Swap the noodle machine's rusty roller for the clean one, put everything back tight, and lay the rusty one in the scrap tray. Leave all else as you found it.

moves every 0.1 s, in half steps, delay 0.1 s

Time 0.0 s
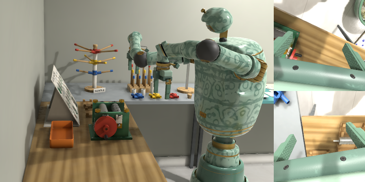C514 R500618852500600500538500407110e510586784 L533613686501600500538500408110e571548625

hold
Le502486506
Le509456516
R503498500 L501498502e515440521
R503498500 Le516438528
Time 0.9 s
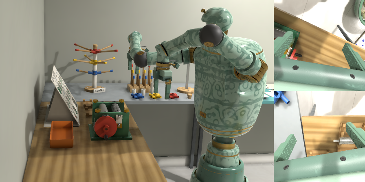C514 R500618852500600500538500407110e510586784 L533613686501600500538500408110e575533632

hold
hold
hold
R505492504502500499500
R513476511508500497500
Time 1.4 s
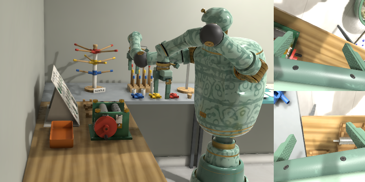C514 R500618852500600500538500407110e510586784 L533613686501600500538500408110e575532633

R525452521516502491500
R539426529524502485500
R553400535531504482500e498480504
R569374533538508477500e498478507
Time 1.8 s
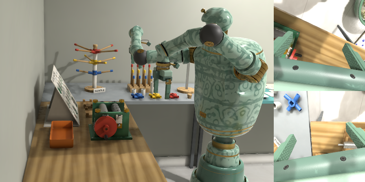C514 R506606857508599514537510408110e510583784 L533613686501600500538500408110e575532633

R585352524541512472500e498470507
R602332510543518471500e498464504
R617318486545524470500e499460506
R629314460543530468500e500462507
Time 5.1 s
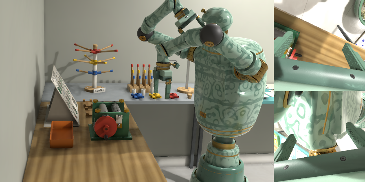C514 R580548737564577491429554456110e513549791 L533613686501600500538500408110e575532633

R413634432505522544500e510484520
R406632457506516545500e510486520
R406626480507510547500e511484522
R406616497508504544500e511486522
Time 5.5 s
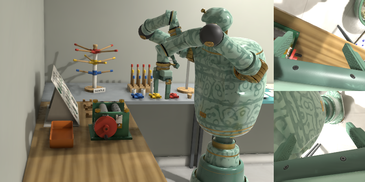C514 R561576725536592489411531468110e515546794 L533613686501600500538500408110e575532633

R414602511508500538500e510490520
R423586520510498534500e509488518
R435572526510496530500e507492517
R447556526508496524500e507496512
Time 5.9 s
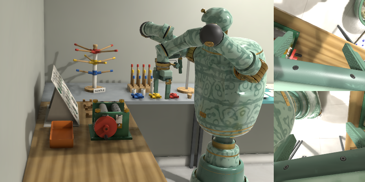C514 R544597727512599495405510469110e517544798 L533613686501600500538500408110e575532633

R462542523507496517500e506494511
R473528517504496512500
R487514509503498508500
hold
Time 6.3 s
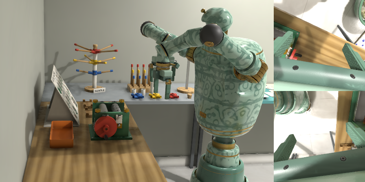C514 R537605731501600499406501466110e518543801 L533613686501600500538500408110e575532633

R500500500
hold
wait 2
B502500498
B505501494
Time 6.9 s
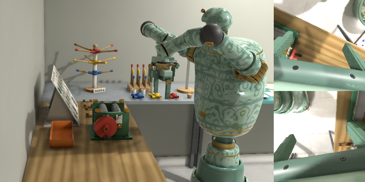C514 R536606731500600500406500466110e518543801 L533613686501600500538500408110e575532633

B509501490
B513502487
B516502484
B518502481
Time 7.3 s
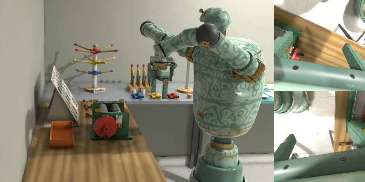C514 R534606732500600500405500469110e517543802 L529613686501600500536500407110e569532632

B520502478
B522502476
B524503474
B525503473
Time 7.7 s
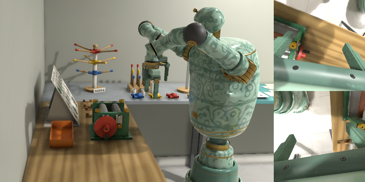C514 R526606734500600500403500475110e514543805 L519613689501600500530500405110e556532632

B527503472
B527503472
B527503471
B526503472
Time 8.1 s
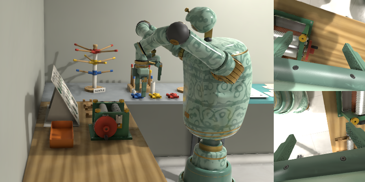C514 R517606737500600500401500483110e511543808 L506613692501600500522500402110e538532633

B525502473
B523502475
B521502477
B520503480
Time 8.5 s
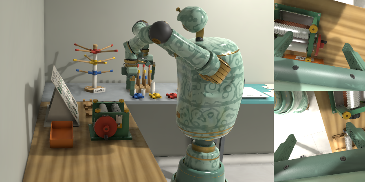C514 R508606741500600500400500492110e508543813 L493613698501600500513500401110e518532636

B517502482
B514502485
B510501489
B507501492
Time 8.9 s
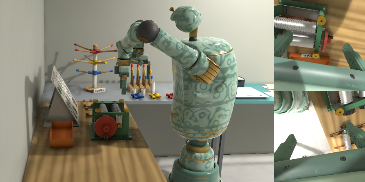C514 R503606743500600500400500496110e506543815 L486613700501600500509500400110e510532638

B504500496
hold
hold
hold
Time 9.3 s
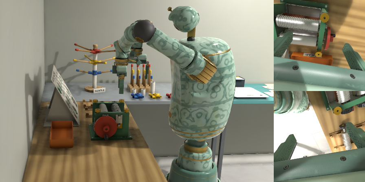C514 R501606744500600500400500498110e506543816 L484613702501600500507500400110e507532638

R500502500500510500460 L497502500500520500460
R494506499500522500460 L490506497500542500460
R492510499500534500460 L485508496500564500460
R492514499500544500463 L484510495500578500473
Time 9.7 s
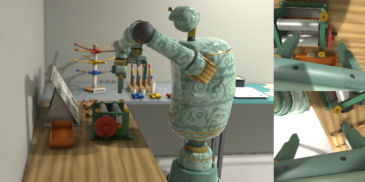C514 R501606744500600500400500505080e506544816 L483614702501600499492500400070e506535637

R490516500500552500500 L482510493500586500500
R490518500500554500500 L481512494500588500500
R489518498500556500500 L479512495501588502500
R489518498500556500500 L482512496501588502500
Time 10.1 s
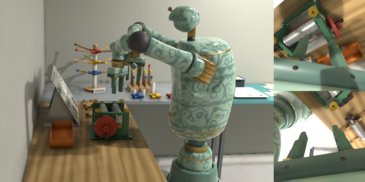C514 R499610744500600500409500540043e504547816 L479616700501600500437500423043e502545634

R489516498500556500500 L481512494498588501500
R488518501500556500500 L481512494498588501500
R488518501500556500500 L482512496500588500500
R489518498500556503500 L482512496500588500500
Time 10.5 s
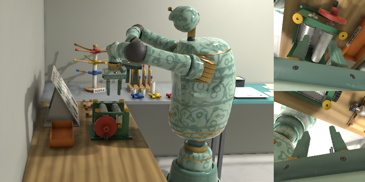C514 R496614744501600500433500574043e502550815 L475619699500600500403500477043e499555632

R489518498501558502500 L481512494500588503500
R489518498500558500500 L481512494500588503500
R489518498500556500500e497512500 L481512494500588500500
R490518500500556500500 L482512496500588500500
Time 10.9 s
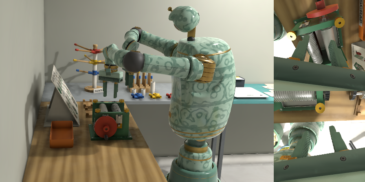C514 R493618744500600500469500595043e501554815 L471621698500600500409500541043e498564631

R488516501500556500500 L484512495498588501500
R487516499498556501500 L484512495498588501500
R489518498498556501500 L482512496500588500500
R490520500500556500500 L479512495501588502500
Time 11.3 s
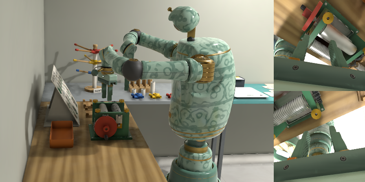C514 R491622744500600500510500599043e500557815 L467624697500600500452500588043e497573632

R489518498500556500500 L481512494501588502500
R489518498500558500500 L484512495498588501500
R490518500500556500500 L482512496498588501500
R488516501500554500500 L482512496500588500500
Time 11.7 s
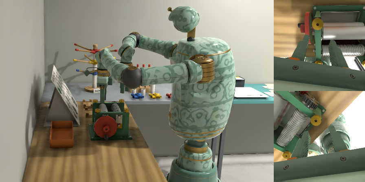C514 R488626743500600500550500586043e499562814 L462627696500600500515500599043e497581633

R490514500500550500500 L481512494500588500500
R492514499500544500500 L484512495500582500500
R494512499500534500500 L488510497500566503500
R496506498500522500500 L490506497500548503500
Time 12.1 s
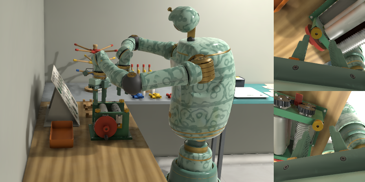C514 R486629743500600500578500562043e498566814 L458629695501600500571499571043e498588636

R499502498500512500500 L496502498500526500500
hold
hold
hold
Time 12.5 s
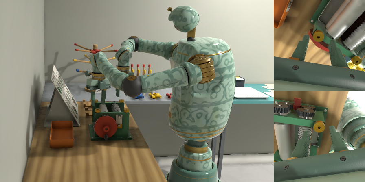C514 R485630743500600500585500553043e498567814 L457630695500600500585500553043e498591637

hold
hold
R503498500
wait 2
R500498500
hold
R500506500 L502506499
R500522500501500502500 L500520497
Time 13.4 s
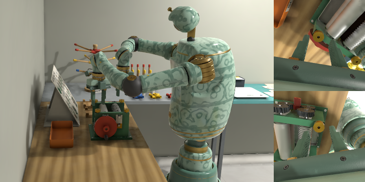C514 R485630743500600500585500553043e498567814 L457630695500600500585500553043e498591637

R500532500 L500530497
R500532500 L499530498
R500526500e499508498 L500526500
R500522500 L502522499
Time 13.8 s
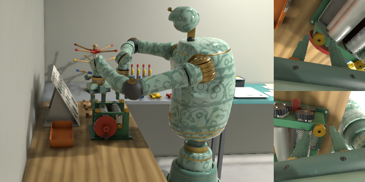C514 R485636743500600500585500553043e497570813 L457636694500600500585500553043e499594637

R502516499 L503516500
L502508499
hold
hold
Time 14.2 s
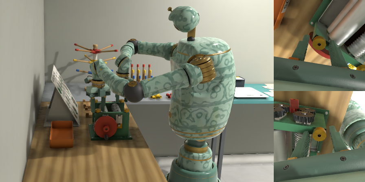C514 R485640743500600500585500553043e497572813 L457639694500600500585500553043e500597638

R501498502500500500471 L501498502498500501471
hold
hold
hold
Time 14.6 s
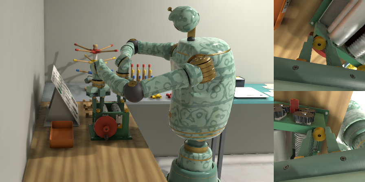C514 R485639743500600500585500553025e497572813 L457639694500600499585501553025e500597638

hold
hold
R500500500500492500500 L502500499502492499500
R500500500500478500500 L502500499502476499500
R500500500500444500500 L502500499502442499500e499496496
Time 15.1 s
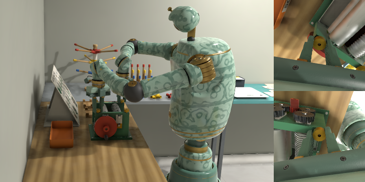C514 R485639743500600500581500559025e497571813 L457639694500600500581500559025e500596637

R500500500500416500500 L501500502502408499500
R500500500500402500500 L501500502503392500500
R500500500500400500500 L501500502503390500500
R500500500500400500500 L500500500502390499500
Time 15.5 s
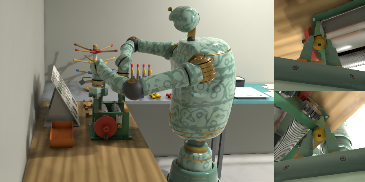C514 R485639743500600500535500594025e497568813 L457639694500600500530500595025e499594637

R500500500501400502500 L500500500502390499500
R500500500501400502500e499474496 L500500500502390499500
R500500500501400502500 L500500500503390500500
R500500500501400502500 L500500500503390500500
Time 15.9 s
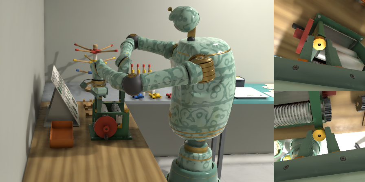C514 R485639743500600500464500593025e497564812 L457639694500600500452500588025e498588635

R500500500501400502500 L500500500503390500500
R500500500501400502500 L500500500503390500500
R500500500501400502500 L500500500503390500500
R500500500501400502500 L500500500502390499500
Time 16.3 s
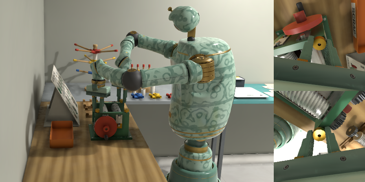C514 R485639743500600500410500544025e497560810 L457639694500600500403500526025e497583634

R500500500501400502500e499478488 L500500500500390500500
R500500500501400502500 L500500500500390500500
R500500500501400502500 L500500500503390500500
R500500500500400503500 L500500500503390500500
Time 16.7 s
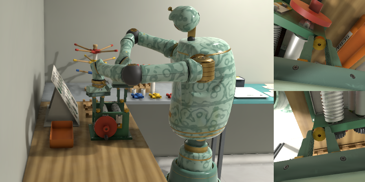C514 R485639743501600500404501473025e497556809 L457639694500600500415500448025e497578634

R500500500500398503500 L500500500502390499500
R500500500500400503500 L500500500502390499500
R500500500501400502500 L500498500502390499500
R500500500501400502500e503480490 L500498500502390499500
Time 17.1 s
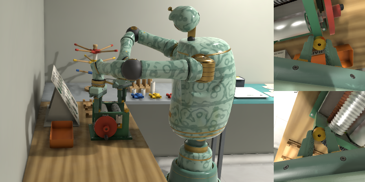C514 R485639743501600500447500415025e497553807 L457639694500600500479500402025e496572635

R500500500500400503500 L501498502503390500500
R500500500500400503500 L501498502503390500500
R500500500501398502500 L501498502503390500500
R500500500501400502500 L501498502503390500500
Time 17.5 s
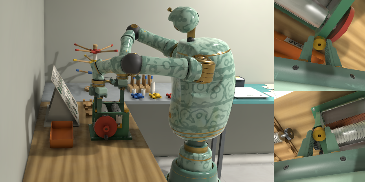C514 R485639743500600500518500402025e497549805 L457639694500600499557500418025e496567636

R500500500501406502500 L501498502503398500500
R500500500501440502500 L500498500503434500500
hold
L500498500501496502500
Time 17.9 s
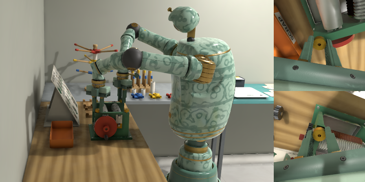C514 R485639743501600500566500425025e497547804 L457639694500600500593500463025e496562638

hold
hold
R500500500500508503511 L500498503501510502511
R500500500500524503500 L500498503501524502500
R500500500500558500500e499500498 L498498501501552502500
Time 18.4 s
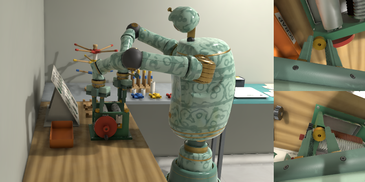C514 R485639743500600500563500422025e497547804 L457639694500600500591500459036e496562638

R500500500500592500500 L502500499500580500500
R500500500500610500500 L502500499500594500500
R501500502498614501500 L503502500498596501500
R500498500498614501500 L500500500498596501500
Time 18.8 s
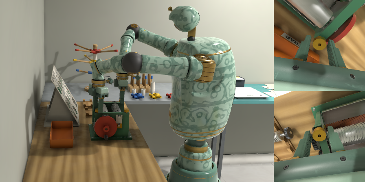C514 R485639743500600500501500400036e497549805 L457639694500600500554500416036e496566637

R502500499500614500500 L500500500500596500500
R502500499500614500500 L500500500500596500500
R500500500500614500500 L502500499498596501500
R501498502498614501500 L503498500498598501500
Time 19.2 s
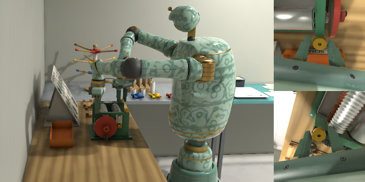C514 R485639743500600500426500432036e497552807 L457639694500600500486500401036e496571635

R503498500498612501500 L503498500500596500500
R503500500499612498500 L500500500500596500500
R502500499499612498500e499518506 L499500498498596501500
R500500500500614500500 L500500500498596501500
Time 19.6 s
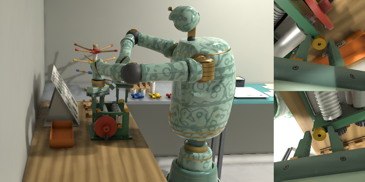C514 R485639743500600500400500509036e497557809 L457639694500600500425500434036e497576634

R500500500500614500500 L503500500500596500500
R502498499498612501500 L503498500500596500500
R503498500500612500500 L502500499498596501500
R501500502500614500500 L500500500498596501500
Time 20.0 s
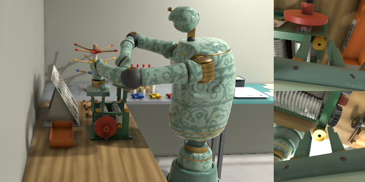C514 R485639743500600500440500580036e497561811 L457639694500600500400500499036e497581634

R500500500500614500500e501518504 L501500502500598500500
R502500499500612500500 L501498502500598500500
R502500499500612500500 L502500499498596501500
R503500500500614500500 L502500499498596501500
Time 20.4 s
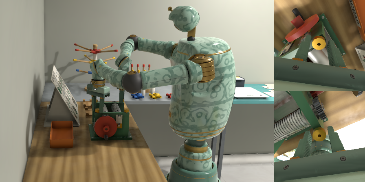C514 R485639743500600500518500598036e497565812 L457639694500600500424500565036e498586635

R500498500498614501500 L500500500500596500500
R500498500498612501500 L501498502501596502500
R502500499500612500500e501520504 L503500500501596502500
R502500499499614498500 L502500499498596501500
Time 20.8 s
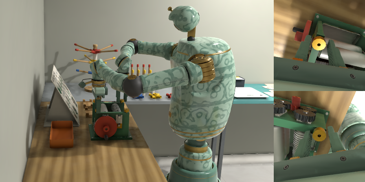C514 R485639743499600500585501552036e497571813 L457639694500600501485499599036e499590635

R502500499499604498478 L500500500498588501478
R501500502500558500500
R501500502500502500500 L503500500500500500500
R501500502500446500500 L503500500500452500500
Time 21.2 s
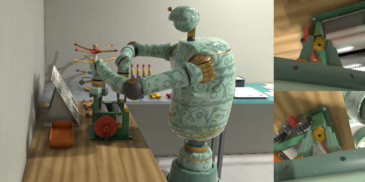C514 R485639743500600500600500499027e498576814 L457639694500600500532500595026e499594636

R501500502501406502500 L503500500500420500500
R500500500501388502500 L503500500502404499500
R500500500501384502500e496466495 L503498500502402499500
R500498500501386502500 L501498502502402499500
